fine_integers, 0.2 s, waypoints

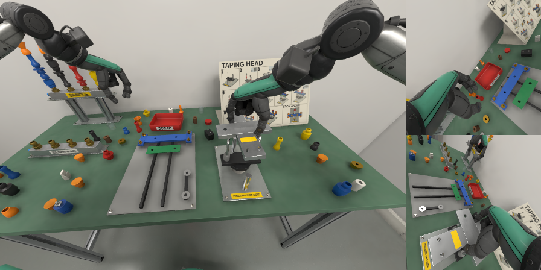R 453 -19 192, -1 -1 -100, 55 83 -1, 38, tips 13 10 124, 14 81 125, 6 45 63, -10 43 56, -22 42 51. L 525 382 216, -1 1 -100, -99 17 2, 30, tips 15 -25 124, 24 -69 126, 6 -69 125, -10 -40 66, -22 -39 59. Base. Head 12 31. Camera 165 18 404, 74 18 -65, 20 -98 -4
45310,-1876,19248,-9041,-30014,136,3808,1281,965,12406,1379,8060,12520,604,4485,6251,-1038,4326,5564,-2194,4213,5081,52487,38195,21592,20228,-23999,-307,2954,1490,-2469,12411,2362,-6923,12560,623,-6921,12526,-992,-4010,6592,-2171,-3934,5928,0,0,0,2079,5399

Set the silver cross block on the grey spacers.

46819,-3100,18009,-9064,-30021,177,2317,1579,4740,11520,1875,4498,11594,605,4487,6243,-1060,4359,5539,-2137,4142,5095,52480,38224,21566,20228,-23999,-315,2955,1503,-2465,12413,2339,-6995,12561,621,-6980,12542,-995,-4002,6592,-2153,-3933,5862,2,0,0,2075,5400
